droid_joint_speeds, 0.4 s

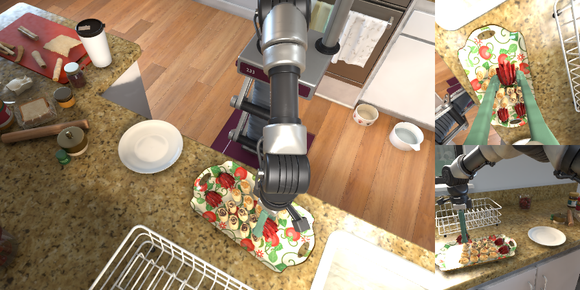R joints -12 55 16 61 -15 65 -49, 675 223 82, 0 1 -100, 97 -23 0, 39. Torso joints 250. Camera 960 234 826, -48 -25 -84, -48 88 1

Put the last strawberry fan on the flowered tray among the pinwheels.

[-0.14, 0.22, 0.01, -0.33, -0.04, 0.10, -0.07, 0.60, 0.000]
